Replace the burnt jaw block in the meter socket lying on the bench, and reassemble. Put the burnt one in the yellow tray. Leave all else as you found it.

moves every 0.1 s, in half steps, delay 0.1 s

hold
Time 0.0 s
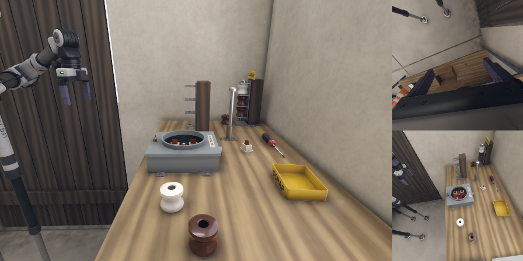C519 R381537447500600500511499599110e304514478

Re510516503
Re519532507
Re521536507
hold
hold
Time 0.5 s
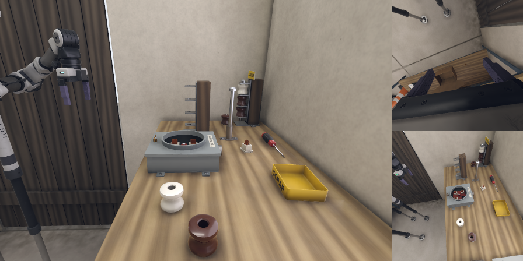C519 R381537447501600500511500599110e306519479

hold
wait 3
B503500501
B513500505
B528500511
B542500516
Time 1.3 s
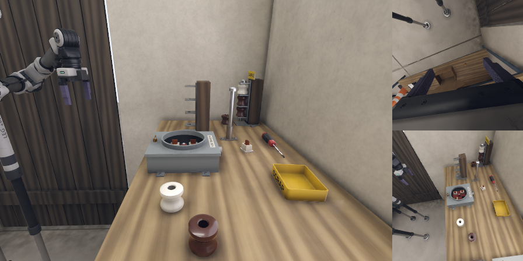C519 R382537447501600500510499599110e308520479

B552500520
B558500522
B561500523
B560500523
B554500521
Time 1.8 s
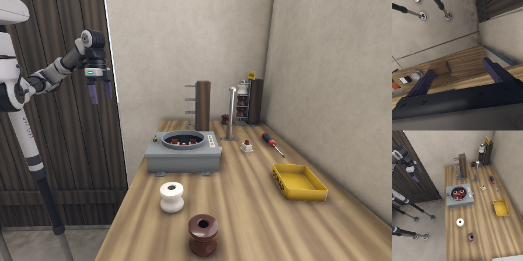C519 R406537453501600500503500600110e330520479

B546500518
B534500514
B521500508
hold
hold
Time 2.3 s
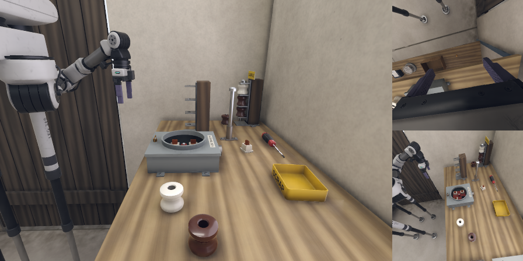C519 R425538459500600500497500600110e347520481

hold
hold
hold
hold
hold
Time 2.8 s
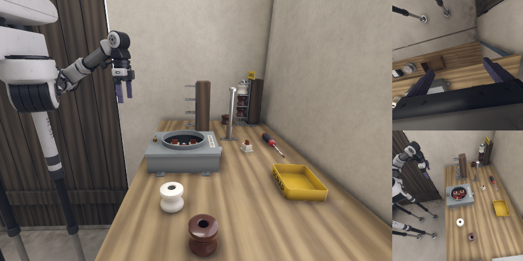C519 R425537459500600501497499600110e347520481

R524510469500468500460e494428492
R547520439500436500460e499360481
R560526424500418500460e532362484
R566528419500410500460e566396495
R569528416498408499460
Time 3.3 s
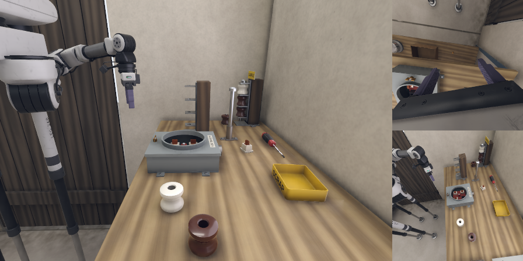C519 R435542447500600501452499588081e349499478

R567528414498408499460e607458511
R568528412501408498460e629504524
R570528412501408498460e638522520
R569530414500408500460e638518506
R567528416500408500500e631512493
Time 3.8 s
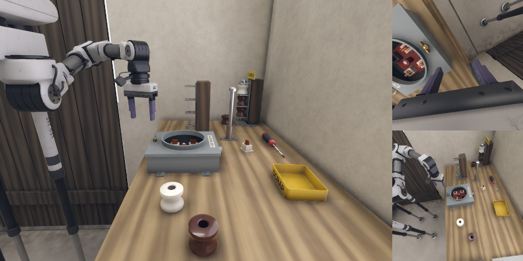C519 R451549426500600501404500530070e380490481

R561524422501416498460e617514485
R552522436501430498467e597514481
R530512461498458499500e556508486
R510504486498484499500e516502496
Re498502501
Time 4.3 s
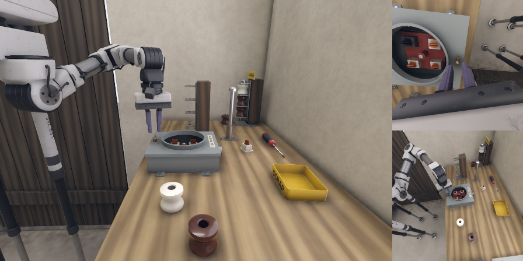C519 R466555408499600500407499463020e408493478

hold
hold
hold
R500520500
R500540500
R500540500
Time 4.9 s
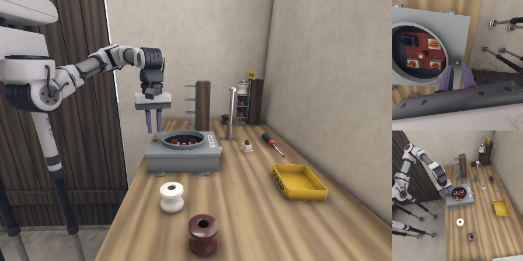C519 R466556408500600500407500463020e408494478

R500528500
R500514500
hold
R500500500
R500500500501500498480
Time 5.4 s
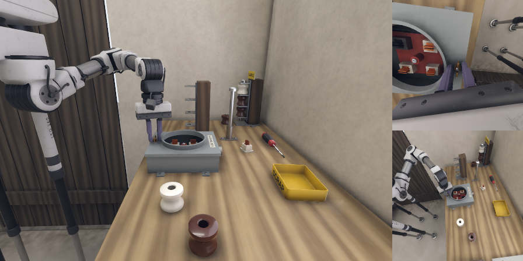C519 R466563408500600500407500463020e409496478

hold
hold
hold
hold
hold
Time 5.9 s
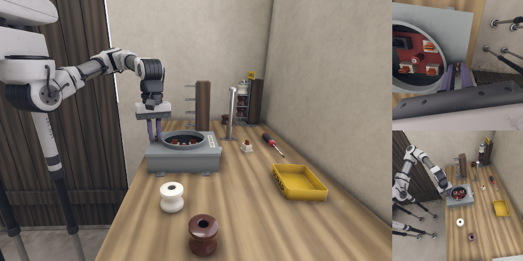C519 R466563408501600500407501463012e409496478

R500500500499492502500
R500500500499456502500
R500500500502416501500
R500500500502396501500e499488498
R500500500500392500500e499504502
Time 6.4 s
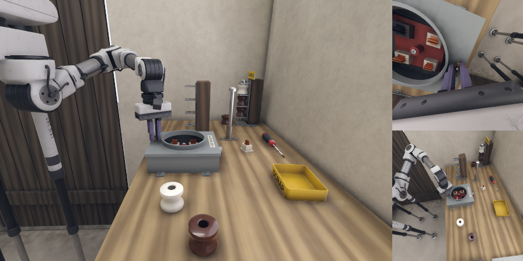C519 R466563408500600500423500436012e409493477

R500500500500392500500
R500500500500392500500e500504500
R500500500502392501500e501508502
R500500500502392501500e500496500
R500500500502392501500e504504501
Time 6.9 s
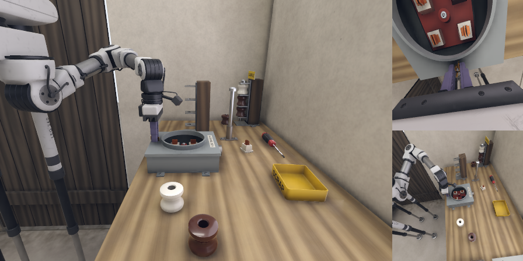C519 R466563408500600500513500401012e409493478

R500500500502392501500
R500500500500392500500e501500498
R500500500500392500500e499508502
R500500500502392501500
R500500500502400501510e498474491
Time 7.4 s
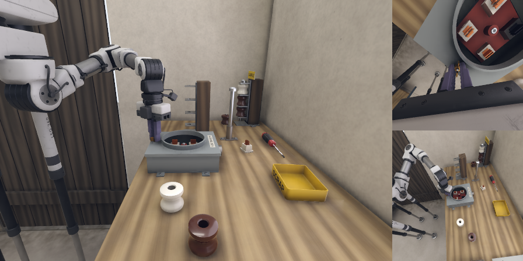C519 R466563408500600500591500458012e409494478

R500500500502436501507
hold
hold
hold
R500500500500500500500
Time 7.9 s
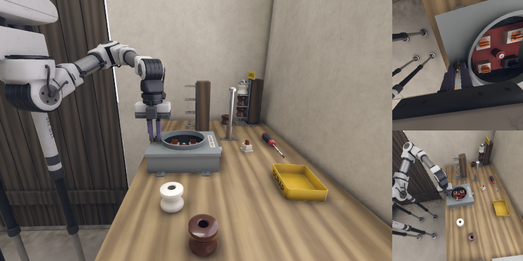C519 R466563408500600500600500505019e408490476

hold
hold
R500492500
R501484502
R495486515
R488496528
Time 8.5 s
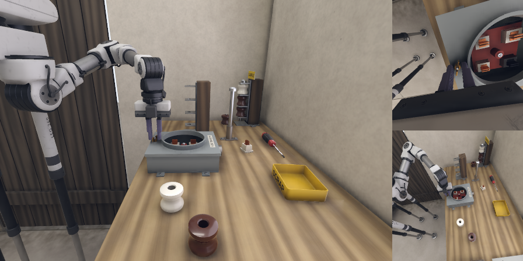C519 R466561408500600500600500505019e408489476

R476500524
R466500511500500500511
R464500495
R468500480
R483500466
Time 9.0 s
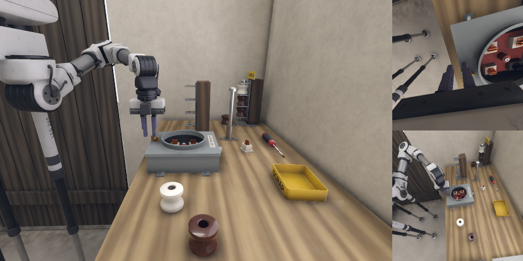C519 R460560412500600500600500505019e400489479

R499500456e541514496
R510500459e553534497
R521500471e545528497
R528500490
R532500505
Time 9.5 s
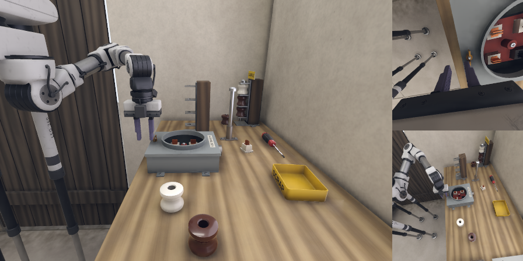C519 R459560403500600500600500505029e408492477

R527500521
R515500534
R503500540
R492500541
R479500527
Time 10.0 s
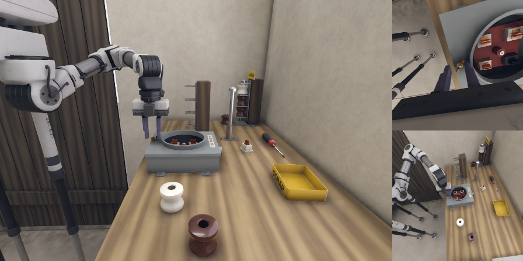C519 R464560409500600500600500505030e407494478

R470500510
R470500495
R474500482
R485500466
R497500455
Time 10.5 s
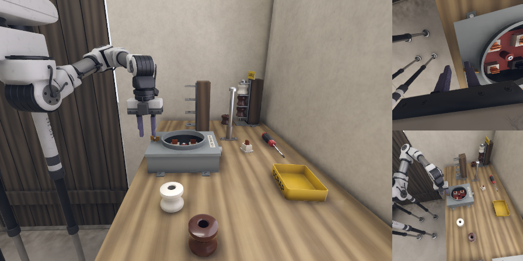C519 R458560411501600500600499505030e400493480

R509500457
R519500472e539500489
R528500492e529508494
R532500505
R528500519
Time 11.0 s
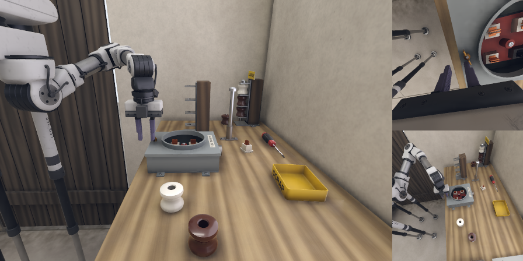C519 R461560403500600500600500505029e410492477

R515500534
R503498540
R492498541
R479500527
R469500512
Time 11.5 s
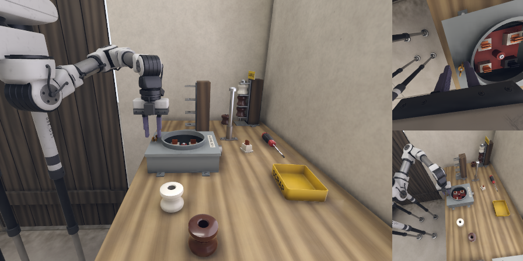C519 R464560410500600500600500505030e405494479

R470500495
R474500482
R485500466
R497500455
R509500457
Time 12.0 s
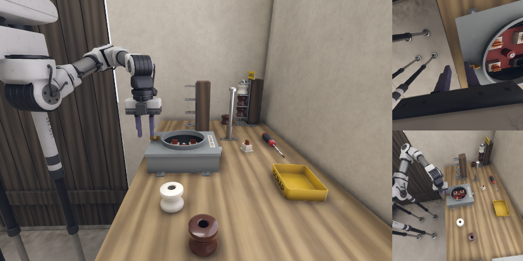C519 R458560409501600501600499505030e402492480

R519500470
R528500492
R532500505
R527500521e499514504
R515500534
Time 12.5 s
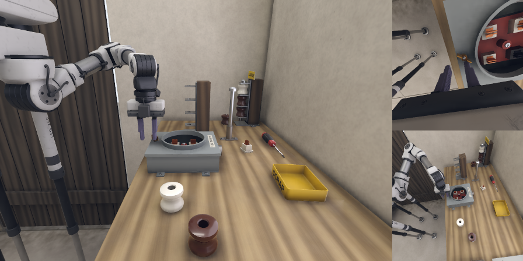C519 R462560403500600500600500505030e410491476

R503500540
R492500541
R477500527
R470500510
R470500495
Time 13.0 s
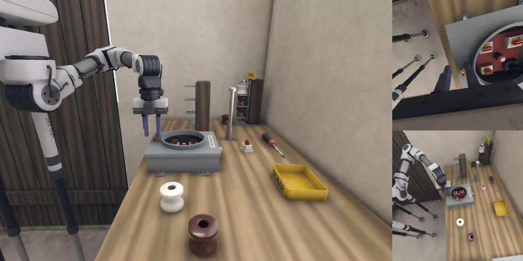C519 R462560412500600500600500505030e402494480

R474500482
R485500466
R497500455
R509500457
R519498472
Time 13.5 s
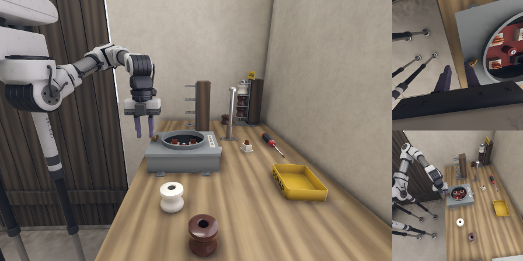C519 R458560407500600500600500505030e404492479

R528500492
R532500505
R525500520
R514500531e484514512
R503500524
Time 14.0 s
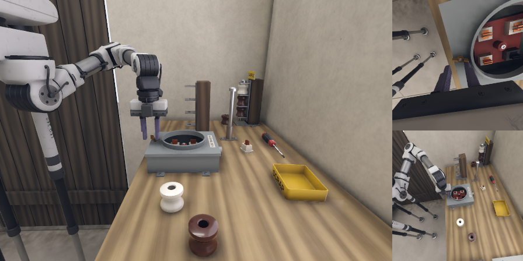C519 R464560405500600500600500505030e410491476

R500500508
hold
hold
R504500499500500500489
R508502500
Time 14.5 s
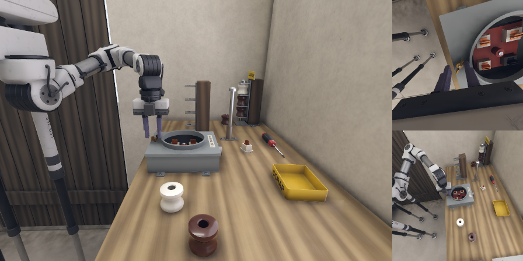C519 R465560408500600500600500505030e408493478

R506510500
R502514501
R500510500
R500504500
hold
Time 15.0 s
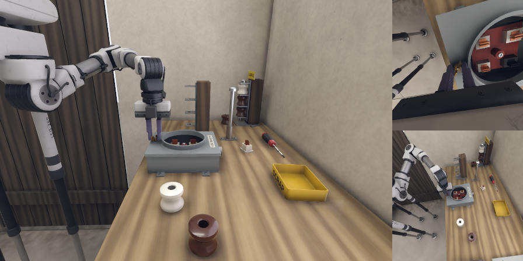C519 R466562408500600500600500505019e409494478

R500500500500500500481
hold
hold
hold
hold
hold
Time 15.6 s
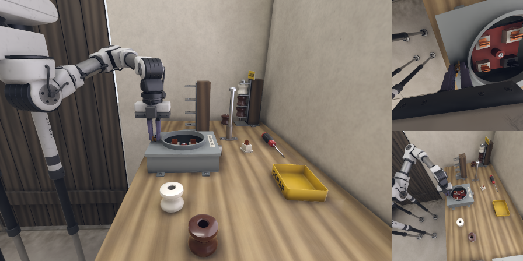C519 R466562408500600500600500505012e409494478

hold
R500496500
R500494500
hold
R500498500
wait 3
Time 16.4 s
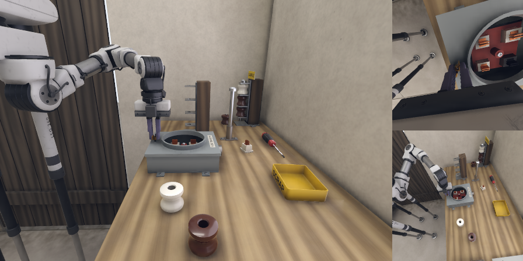C519 R466561408500600500600500505012e409493478

R500484500
R501468498
R502454492
R504448478
R506458443
R510474411e580494461
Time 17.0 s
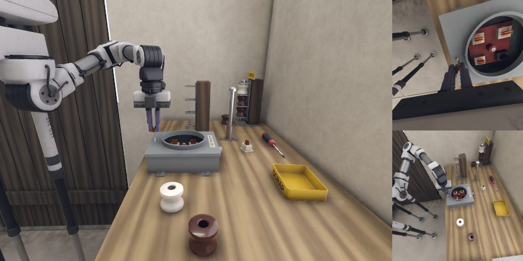C519 R466552406500600500600500505012e409489476

R513488393e602512453
R513500393e598506444
R512528403e587500440
R510558417e578512442
R507586442
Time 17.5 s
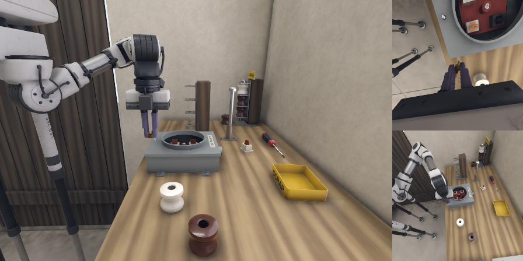C519 R469551380500600500600500505012e433488462

R504600466
R500592485
R499572496
R501540498
R500514500
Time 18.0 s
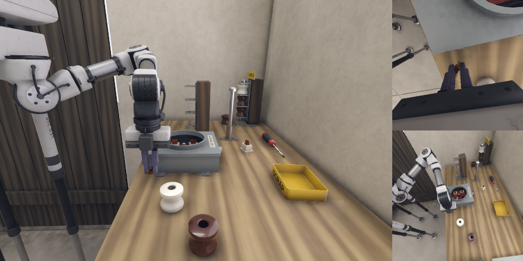C519 R470574370500600500600500505012e444496455

hold
hold
R502510501
R502520501
R500522500
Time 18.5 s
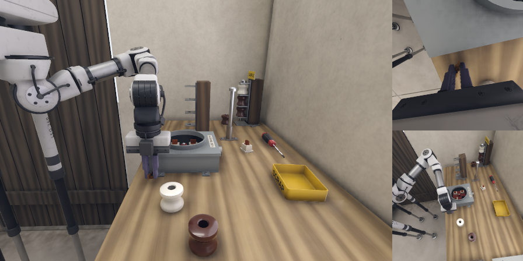C519 R470576370500600500600500505012e445497455

R500520500
R500512500
hold
hold
R500500500502500501512
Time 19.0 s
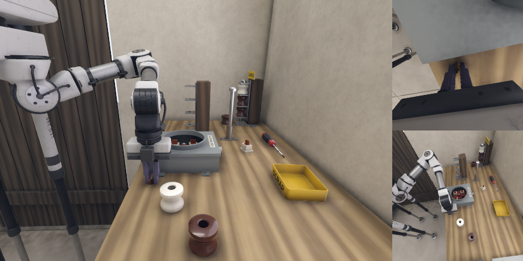C519 R470580370500600500600500505012e446499455

hold
R500500500500500500500
hold
hold
hold
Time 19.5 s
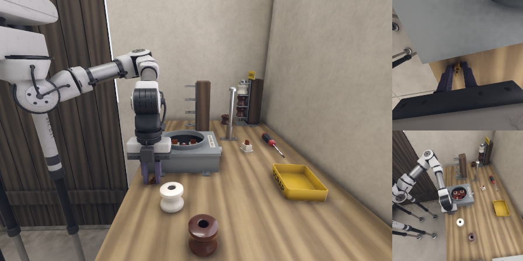C519 R470580371500600500600500505024e446499455

R500492500
R500476500
R500468500
R500468500
R500478500
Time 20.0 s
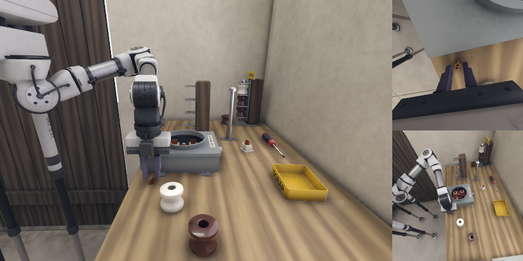C519 R470575370500600500600500505024e445497455

R500490500
R500498500
hold
hold
R502470501500512494526
R504438501502526486500e481474507
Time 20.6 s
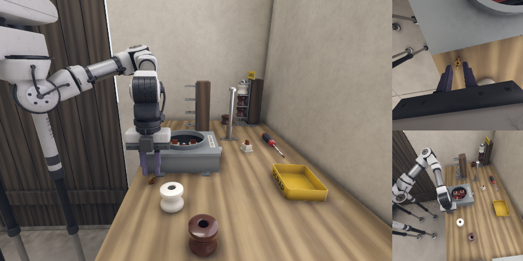C519 R470573370500600500600500504024e444495455

R506414502504536480500
R509404505504542478500e475480515
R512400516509550476500e474498526
R518406532513556470500e463498533
R524422553519564466500
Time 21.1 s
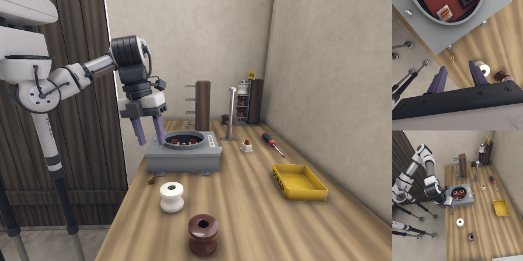C519 R473548373521598501592481465050e438490459

R530440574523566465500
R534470587526562468500
R537498594528556469500
R534518596527548473500
R530530595526540476500
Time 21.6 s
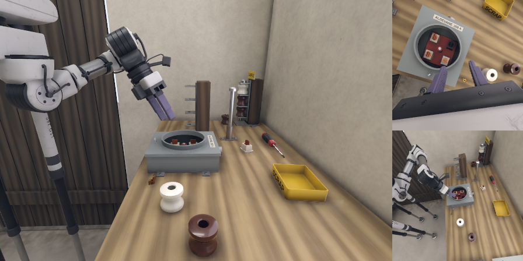C519 R481539395551586502550473418050e418494474

R529536592525536478500
R530538590527534479500
R530538590527532479500
R530536588527530479500
R525532576526526483500
